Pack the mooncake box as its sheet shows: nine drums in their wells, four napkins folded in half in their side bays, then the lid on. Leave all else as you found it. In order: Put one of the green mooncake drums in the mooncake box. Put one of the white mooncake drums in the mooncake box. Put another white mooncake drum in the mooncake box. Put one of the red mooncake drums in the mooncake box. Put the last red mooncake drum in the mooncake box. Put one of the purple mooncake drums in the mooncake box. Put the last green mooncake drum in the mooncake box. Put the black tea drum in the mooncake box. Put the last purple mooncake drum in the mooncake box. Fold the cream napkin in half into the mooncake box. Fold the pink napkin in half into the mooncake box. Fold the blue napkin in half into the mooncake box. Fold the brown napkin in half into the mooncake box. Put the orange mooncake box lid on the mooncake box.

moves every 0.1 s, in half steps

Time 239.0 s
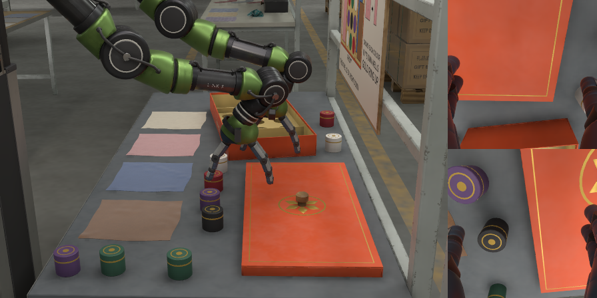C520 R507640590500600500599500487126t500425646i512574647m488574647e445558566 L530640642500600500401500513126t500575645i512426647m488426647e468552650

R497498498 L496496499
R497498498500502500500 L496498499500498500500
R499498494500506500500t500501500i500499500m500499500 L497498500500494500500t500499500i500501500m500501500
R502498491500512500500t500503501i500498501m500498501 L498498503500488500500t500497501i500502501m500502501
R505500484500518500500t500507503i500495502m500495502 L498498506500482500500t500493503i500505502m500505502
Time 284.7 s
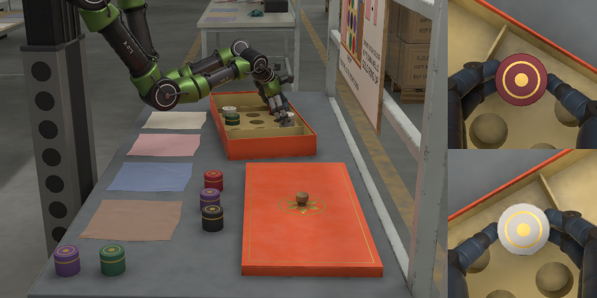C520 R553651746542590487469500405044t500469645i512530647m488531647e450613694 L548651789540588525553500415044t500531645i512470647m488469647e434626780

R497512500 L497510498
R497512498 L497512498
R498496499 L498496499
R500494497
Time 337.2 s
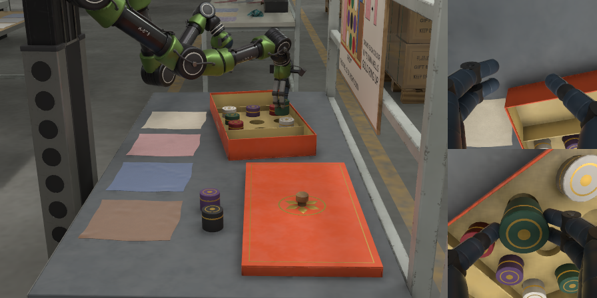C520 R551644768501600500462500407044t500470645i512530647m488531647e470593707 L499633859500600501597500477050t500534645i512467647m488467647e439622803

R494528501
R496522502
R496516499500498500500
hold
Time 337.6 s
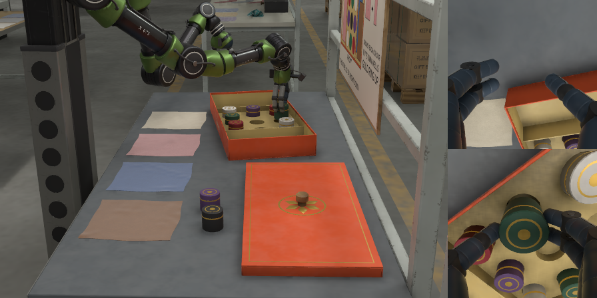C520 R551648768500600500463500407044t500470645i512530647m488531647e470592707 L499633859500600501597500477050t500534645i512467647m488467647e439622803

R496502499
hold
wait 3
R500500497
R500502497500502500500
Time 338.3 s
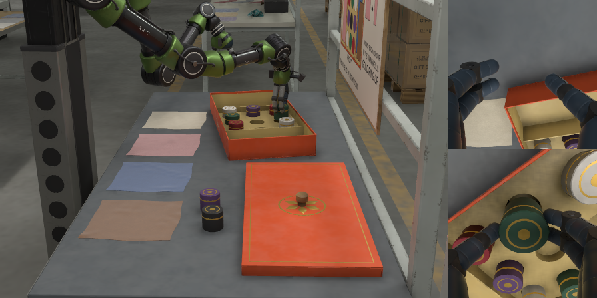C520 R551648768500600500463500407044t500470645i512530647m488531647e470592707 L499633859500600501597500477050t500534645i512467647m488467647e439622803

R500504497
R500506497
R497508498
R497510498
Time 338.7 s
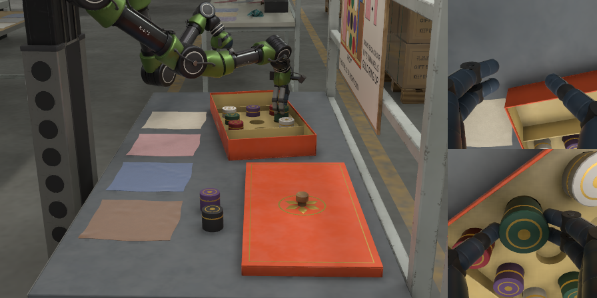C520 R551650768500600500462500407044t500470645i512530647m488531647e470592707 L499633859500600501597500477050t500534645i512467647m488467647e439622803

R497512498
R497512498
R498512499
R498512499
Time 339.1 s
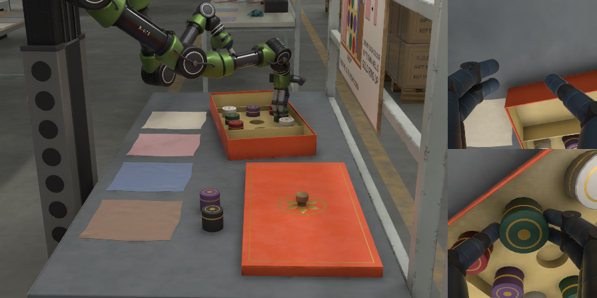C520 R551652768499600500462500407044t500470645i512530647m488531647e470592707 L499633859500600501597500477050t500534645i512467647m488467647e439622803

R498510499
R497510498
R497508498
R497506498
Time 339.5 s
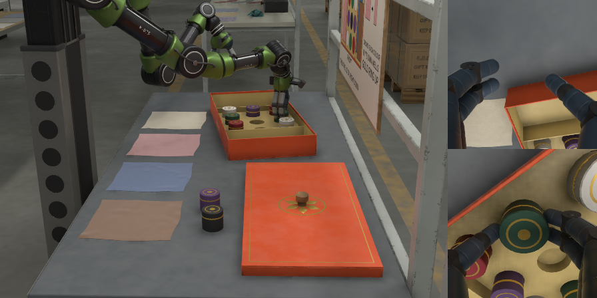C520 R551654768499600500462500407044t500470645i512530647m488531647e470592707 L499633859500600501597500477050t500534645i512467647m488467647e439622803

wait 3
Rt500507499i500493499m500493499
Rt500501500i500500501m500500501
Rt500499500i500502500m500502500
Rt500498500i500503500m500503500
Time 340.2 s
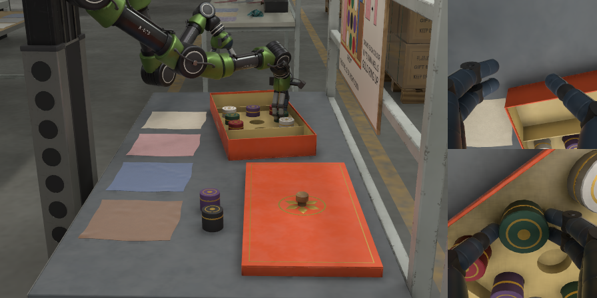C520 R551654768500600500462500407047t500468645i512532647m488533647e470592707 L499633859500600501597500477050t500534645i512467647m488467647e439622803

Rt500496500i500504500m500504500
R498500499
Rt500497500i500503500m500502500
hold
hold
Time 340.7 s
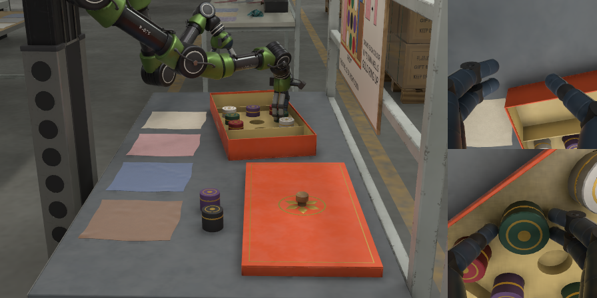C520 R551655768500600500462500407055t500464645i512536647m488536647e470592707 L499633859500600501597500477050t500534645i512467647m488467647e439622803

Rt500499500
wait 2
R497492498
R497486498t500499500m500501499
R495474496
R495464494t500497500i500502499m500502499
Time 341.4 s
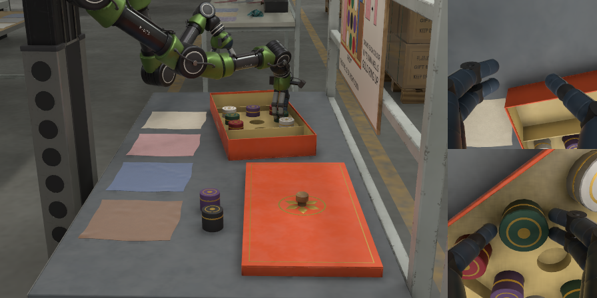C520 R551653768499600500462500407056t500463645i512536647m488536647e470592707 L499633859500600501597500477050t500534645i512467647m488467647e439622803

R492452481501502498500m500502500
R486444466500504500500t500496500i500504500m500504500
R479442446500508500500
R471444427500510500500t500496500i500504500m500504500
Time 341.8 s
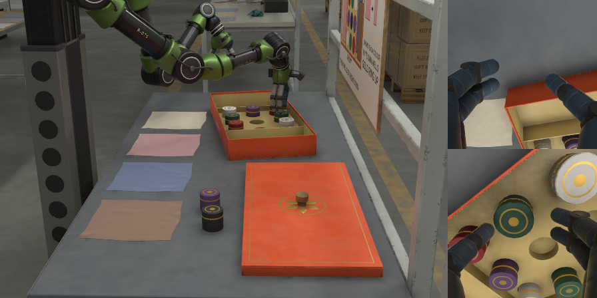C520 R549645764500600500461500408062t500460645i512539647m488539646e467596704 L499633859500600500597500477050t500534645i512467647m488467647e439622803

R465452405500514500500i500504500m500504500
R460460388500516500500t500496500i500504500m500504500
R456470377499518502500
R455480372499520502500
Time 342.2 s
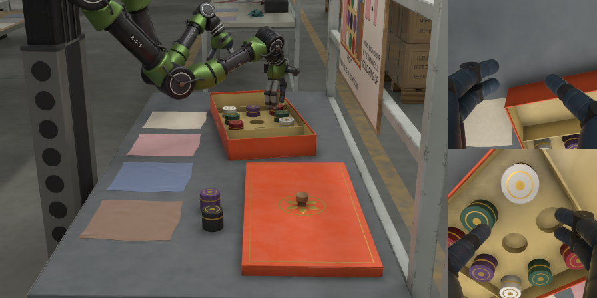C520 R544638748501600501453501412070t500456645i512543647m488543646e460606695 L499633859500600500597500477050t500534645i512467647m488467647e439622803

R455488369499522502500
R455494369499522502500
R454498366499522502500
R454502366499522502500
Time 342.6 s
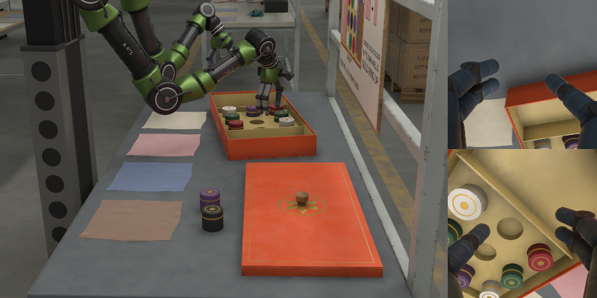C520 R537637727500600501443501418071t500455645i512544647m488544646e451615685 L499633859500600500597500477050t500534645i512467647m488467647e439622803

R454502366499522502500
R454502366499524502500
R456500367499524502500
R455502369499524502500
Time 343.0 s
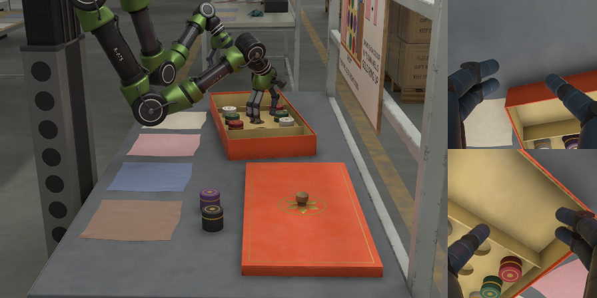C520 R530637706500600501433501426071t500455645i512544647m488544646e442620676 L499633859500600500597500477050t500534645i512467647m488467647e439622803

R455502369498522499500
R453502368498522499500
R456500367500522500500
R456500367499522502500
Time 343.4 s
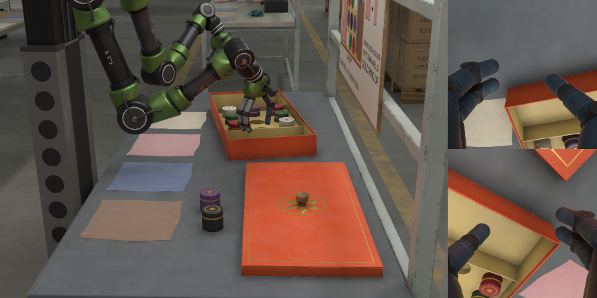C520 R523638684501600501424501435071t500455645i512544647m488544646e433623670 L499633859500600500597500477050t500534645i512467647m488467647e439622803

R456502367499524502500
R455502369499524502500
R453502368499522502500
R453500368499522502500
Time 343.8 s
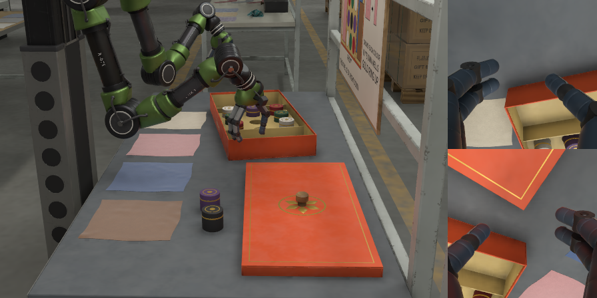C520 R516638663500600501416501445071t500455645i512544647m488544646e427625666 L499633859500600500597500477050t500534645i512467647m488467647e439622803

R455502369498522499500
R456504367498522499500
R457506369499522502500
R457508369499522502500
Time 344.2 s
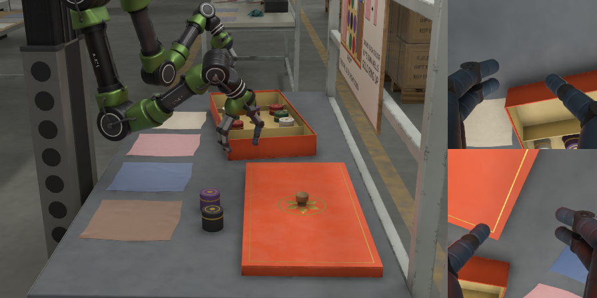C520 R509639642500600501410501456071t500455645i512544647m488544646e424625663 L499633859500600500597500477050t500534645i512467647m488467647e439622803

R459510367499520502500
R459514367500520500500
R459514367498518499500
R460514368497518500500
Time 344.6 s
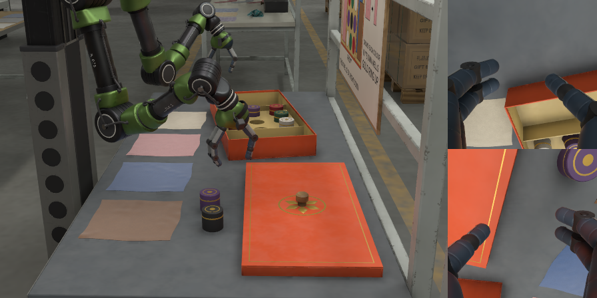C520 R503641621500600501406501466071t500455645i512544647m488544646e423625658 L499633859500600501597500477050t500534645i512467647m488467647e439622803

R460514368497518500500
R460514368499520502500
R460514368500520500500
R460516371500518500500
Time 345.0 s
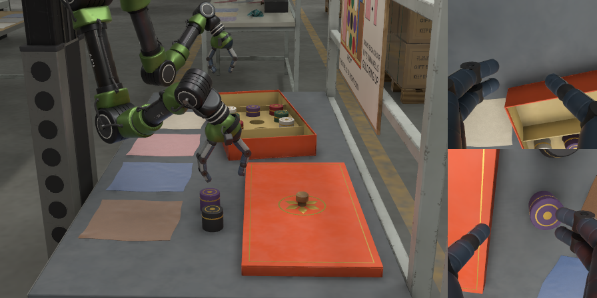C520 R497643600500600501403500476071t500455645i512544647m488544646e425624651 L499633859500600501597500477050t500534645i512467647m488467647e439622803

R463518381498516499500
R465522395497514500500t500501500m500499500
R472528415497512500500
R479534436499510502500i500499500
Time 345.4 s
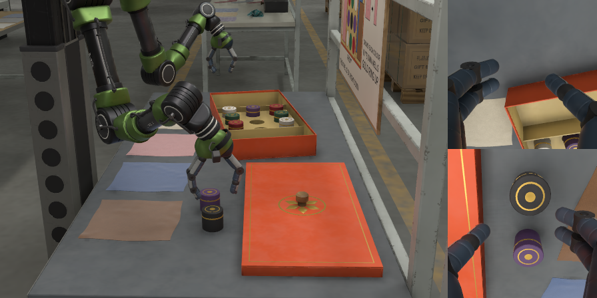C520 R492647582500600501401500485071t500455645i512544647m488544646e426622644 L499633859500600501597500477050t500534645i512467647m488467647e439622803

R486542459
R491544478t500501500
R495542491498502499500i500499500m500499500
R497536498
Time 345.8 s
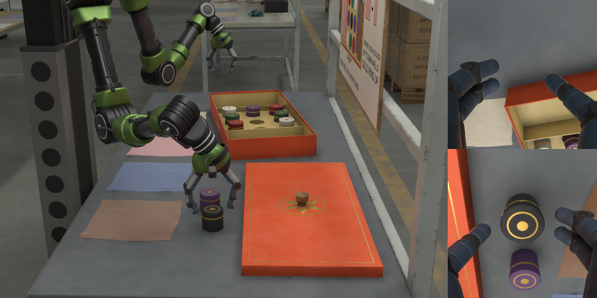C520 R490654577500600501401500487069t500456645i512543647m488543646e426621642 L499633859500600501597500477050t500534645i512467647m488467647e439622803

R497528500
R499520502
hold
hold
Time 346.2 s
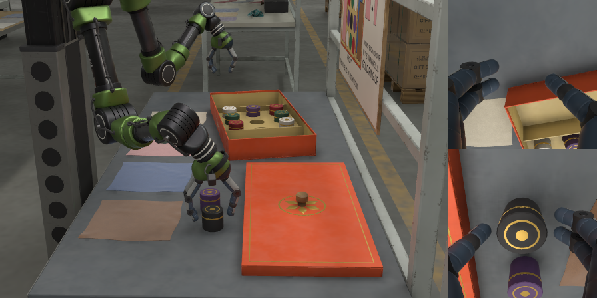C520 R490658577500600501401500488069t500456645i512543647m488543646e425622643 L499633859500600501597500477050t500534645i512467647m488467647e439622803

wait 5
R499500502
hold
hold
Rt500505500i500495500m500495500
hold
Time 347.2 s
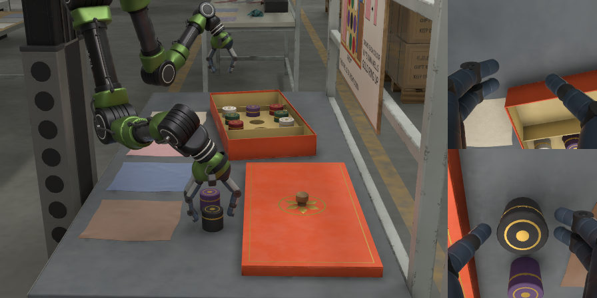C520 R490658577500600500401500488068t500457645i512542647m488542646e425622644 L499633859500600501597500477050t500534645i512467647m488467647e439622803

Rt500505500i500495500m500495500
Rt500505500i500495500m500495500
Rt500505500i500495500m500495500
Rt500505500i500495500m500495500
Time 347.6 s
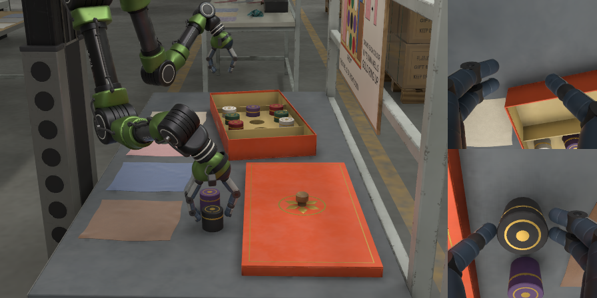C520 R490658577500600500401500488055t500463645i512536647m488536646e425622644 L499633859500600501597500477050t500534645i512467647m488467647e439622803

Rt500505500i500495500m500495500
Rt500505500i500495500m500495500
Rt500505500i500495500m500495500
Rt500499500i500495500m500500501
Rt500505499i500496499m500496499
Rt500511497i500492498m500492498
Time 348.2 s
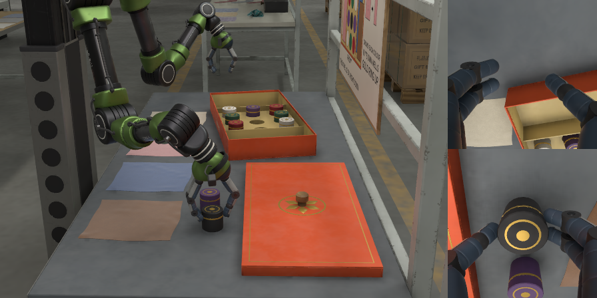C520 R490658577500600500401500488047t500467645i512531647m488532647e425622644 L499633859500600501597500477050t500534645i512467647m488467647e439622803

Rt500517496i500489497m500488497
hold
Ri500488497m500488497
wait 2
R497492500
R497484500
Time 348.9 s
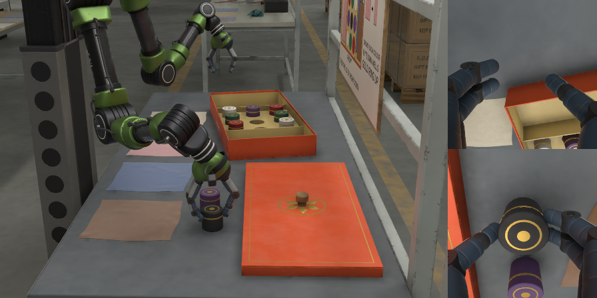C520 R490658577500600500401500488044t500469645i512530646m488531646e425622644 L499633859500600501597500477050t500534645i512467647m488467647e439622803

R499470502
R499458504
R502444514500498500500
R505434526500496500500
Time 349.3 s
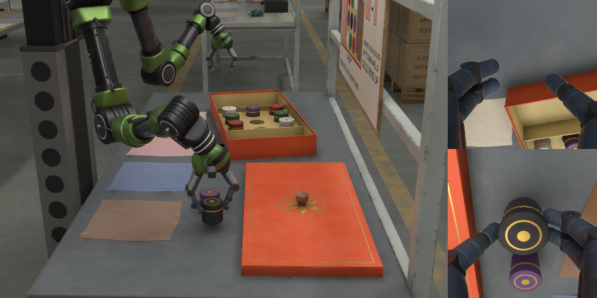C520 R490652578500600500401500487044t500469645i512530646m488531646e425622643 L499633859500600501597500477050t500534645i512467647m488467647e439622803

R509430547500494500500
R514432567500492500500
R520438589502488501500
R524446607502486501500
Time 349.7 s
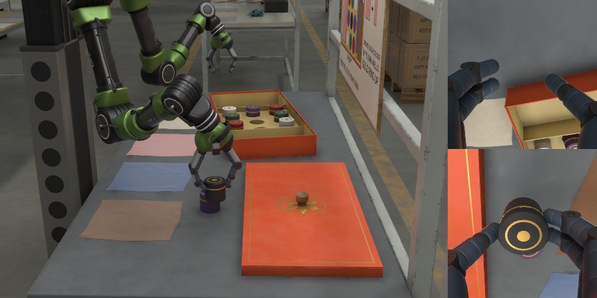C520 R493641587500600500401500483044t500469645i512530646m488531646e426622645 L499633859500600501597500477050t500534645i512467647m488467647e439622803

R525458618502482501500
R526470626500480500500
R527480629501478498500
R528488630503478500500
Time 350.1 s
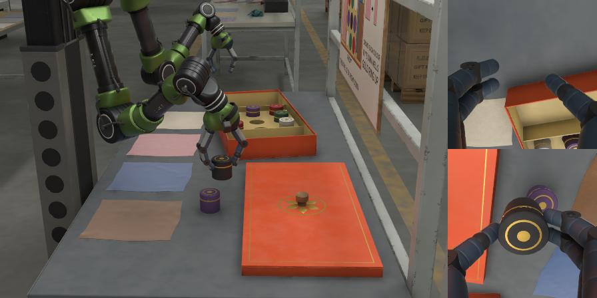C520 R497636607500600500404500473044t500469645i512530646m488531646e426624652 L499633859500600501597500477050t500534645i512467647m488467647e439622803

R527494632503478500500
R527496632503478500500
R527496632501478498500
R527496632501478498500
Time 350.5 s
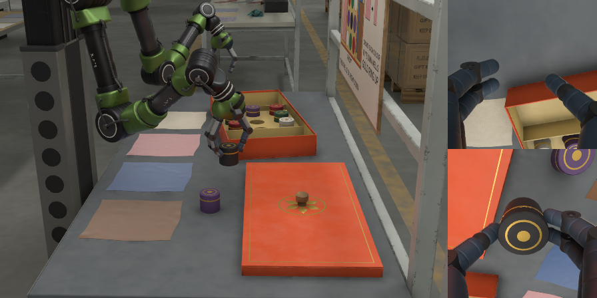C520 R502635628500600500408500461044t500469645i512530646m488531646e424625659 L499633859500600501597500477050t500534645i512467647m488467647e439622803

R527496632501478498500
R527498632502476501500
R526498634502476501500
R527498632503476500500
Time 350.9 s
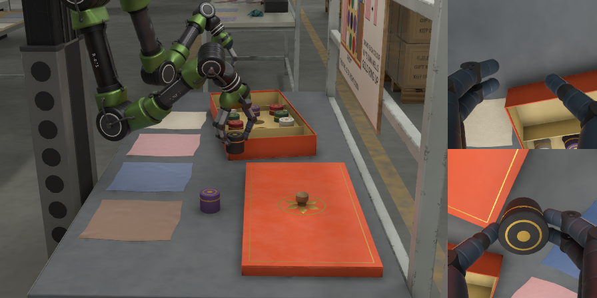C520 R507635649499600500413499450044t500469645i512530646m488531646e423626664 L499633859500600501597500477050t500534645i512467647m488467647e439622803

R527496632501478498500
R527496632501478498500
R527496632501478498500
R526498634503478500500
